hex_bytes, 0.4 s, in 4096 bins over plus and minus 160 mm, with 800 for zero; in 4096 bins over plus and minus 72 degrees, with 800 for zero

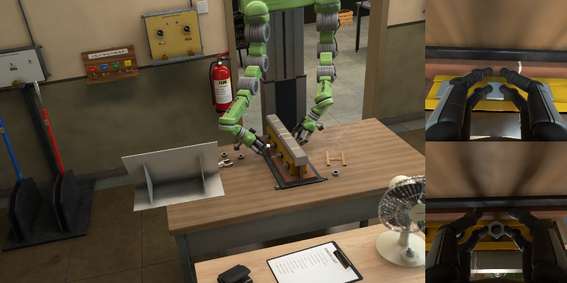R 143 1041 1750, 69 71 11, -17 0 99, 44, tips 18 -30 147, 18 30 147, -18 20 149, -18 -21 149. L 311 1037 1779, -58 81 -10, 17 0 -99, 11, tips 18 14 147, 18 -14 147, -18 -14 146, -18 14 147. Base. Camera 1099, -6 48 87, 99 12 0

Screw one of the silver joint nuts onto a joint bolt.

7D480A8147F47F47F8A71800800800800800800800800800800800800800800800800800800E92800800800800800800800800800800800800800800800
